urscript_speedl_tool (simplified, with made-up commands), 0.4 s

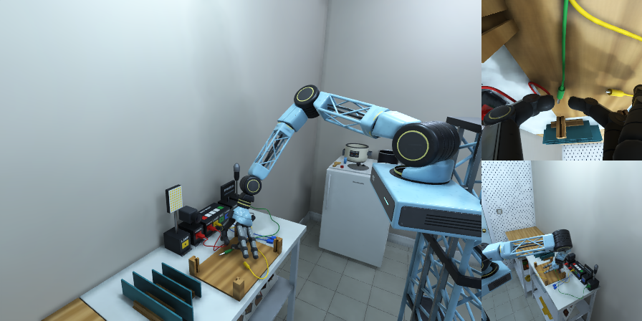R -42 671 976, -32 88 -35, 67 -5 -74, 22, tips 0 -24 158, 30 125 157, 0 21 160, -30 125 157. Camera 710, 0 28 96, 100 -1 0

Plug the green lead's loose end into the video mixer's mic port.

speedl(in_tool([0.010, -0.004, 0.018, -0.01, 0.00, -0.01]), a=5)
rq_move(218)
set_thumb([0.000, 0.000, 0.000])
set_index([0.000, 0.000, 0.000])
set_middle([0.000, 0.000, 0.000])
set_ring([0.000, 0.000, 0.000])
